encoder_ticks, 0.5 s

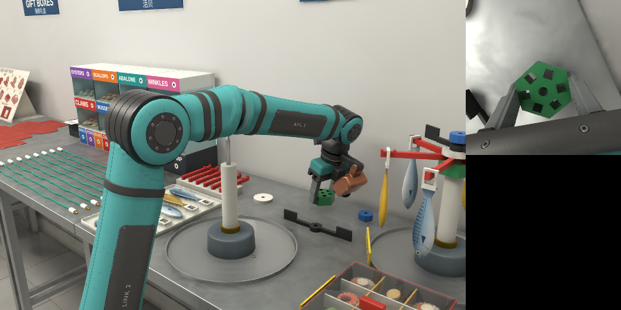R joints -12 12 92 16 74 93, 752 210 41, -2 26 -96, 100 9 0, 59. Base. Camera 40 -677 528, 42 85 -31, 89 -45 -3
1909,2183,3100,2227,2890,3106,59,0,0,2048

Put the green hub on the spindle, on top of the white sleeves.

1901,2058,3096,2225,2994,3214,49,0,0,2048
